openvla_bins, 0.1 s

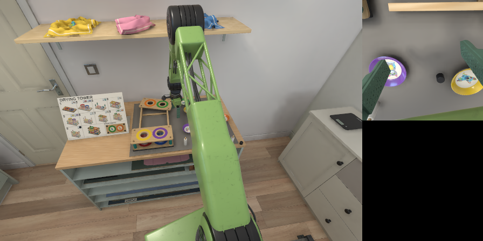R -40 -66 1216, 0 72 69, -35 -65 68, 104. Base. Camera 921, 0 -72 -69

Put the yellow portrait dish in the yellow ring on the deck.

135 123 135 129 139 137 255 128 128 128
